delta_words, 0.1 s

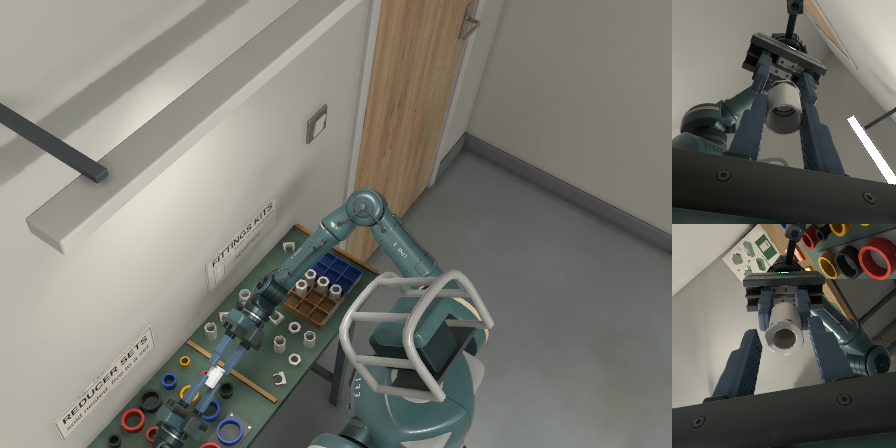R -146 1549 790, -53 34 -78, 50 86 3, 42. L -170 1565 751, 53 -34 78, -63 -77 9, 29. Base. Camera 1764, 6 78 62, 100 -8 0

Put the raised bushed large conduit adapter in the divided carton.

R right 1 up 1 tipaway 1 tipleft 1 open 10 L right 0 tipright 1 close 10 B500500500
